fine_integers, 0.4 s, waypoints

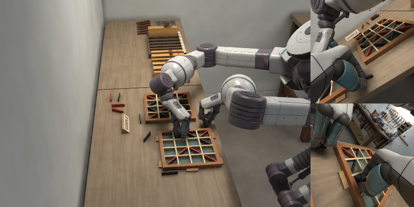R 711 19 26, 6 22 -97, -63 77 14, 0, tips 22 45 152, 24 75 155, 9 54 86. L 563 -82 24, 7 -1 -100, -100 5 -7, 0, tips 21 -46 153, 25 -69 155, 9 -54 92. Base. Camera 898 1372 1109, -5 -83 -55, -100 7 -2
71132,1853,2616,-9837,28261,2883,0,2181,4486,15194,2384,7532,15511,871,5448,8575,56274,-8192,2392,-21361,22442,-929,0,2134,-4645,15298,2461,-6912,15490,875,-5424,9207,0,0,0

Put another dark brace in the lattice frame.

71716,1314,5567,-9836,28272,2916,1110,2149,3373,15358,2371,7645,15471,871,5450,8945,56286,-8172,2411,-21337,22409,-808,0,2218,-5030,15181,2542,-6459,15368,876,-5351,8534,-36,22,-3
